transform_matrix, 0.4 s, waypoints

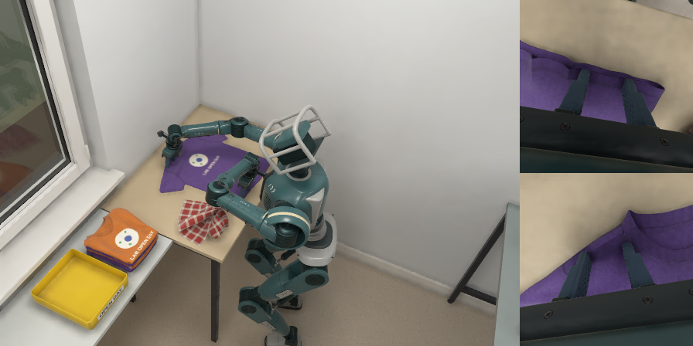R 636 -315 16, 18 -7 -98, -30 -95 1, 41. L 246 -189 15, 9 -2 -100, 30 95 0, 42. Base. Camera 111 1330 1649, 4 -71 -70, -99 -12 7
right matrix: 0.937 -0.303 0.175 0.636 -0.296 -0.953 -0.065 -0.315 0.187 0.009 -0.982 0.016; gripper: 0.041
left matrix: -0.949 0.305 0.086 0.246 0.304 0.952 -0.024 -0.189 -0.089 0.003 -0.996 0.015; gripper: 0.042
base: 0.000 0.000 0.000

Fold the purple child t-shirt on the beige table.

right matrix: 0.936 -0.306 0.174 0.635 -0.298 -0.952 -0.066 -0.315 0.186 0.010 -0.982 0.012; gripper: 0.038
left matrix: -0.949 0.305 0.077 0.247 0.304 0.952 -0.021 -0.188 -0.079 0.003 -0.997 0.012; gripper: 0.038
